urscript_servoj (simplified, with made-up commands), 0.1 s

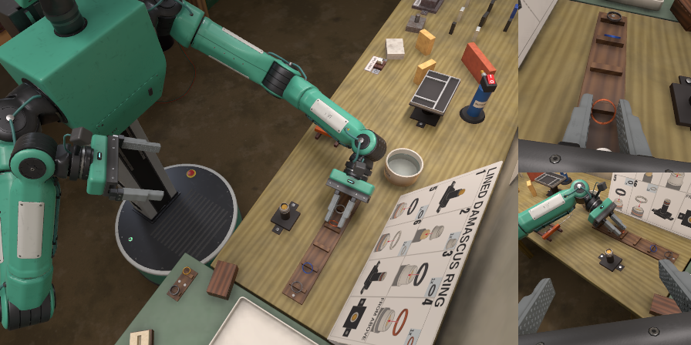R joints 50 41 -11 141 -104 92 23, 463 -164 332, 58 62 -52, 74 -68 1, 110. L joints 54 19 -41 58 -83 74 -71, 754 71 35, 5 -85 -52, -100 -6 0, 26. Torso joints 626. Camera 938 -356 939, -40 40 -82, 81 58 -11
right: servoj([0.8670, 0.7242, -0.1955, 2.4657, -1.8152, 1.5994, 0.4015])
right: rq_move(0)
left: servoj([0.9472, 0.3298, -0.7103, 1.0143, -1.4506, 1.2850, -1.2370])
left: rq_move(196)
set_torso([0.626])

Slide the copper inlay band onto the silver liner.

right: servoj([0.8612, 0.7253, -0.1941, 2.4683, -1.8173, 1.5971, 0.4000])
left: servoj([0.9470, 0.3881, -0.7411, 1.1848, -1.5649, 1.2478, -0.9797])
left: rq_move(209)
set_torso([0.627])
